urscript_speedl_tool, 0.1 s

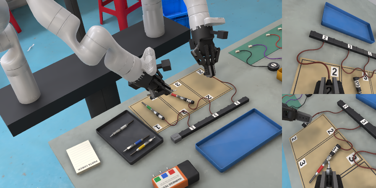R -20 713 860, 55 79 28, 3 31 -95, 8. L 139 722 948, 9 74 -66, -73 -40 -55, 11. Camera 794, -9 64 76, 99 14 0

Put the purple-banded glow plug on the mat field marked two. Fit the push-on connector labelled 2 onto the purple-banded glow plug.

speedl(in_tool([0.058, -0.112, 0.082, -0.09, 0.12, 0.68]), a=5) # right
rq_move(254) # right
speedl(in_tool([0.033, 0.009, 0.005, -0.01, 0.19, -0.59]), a=5) # left
rq_move(254) # left
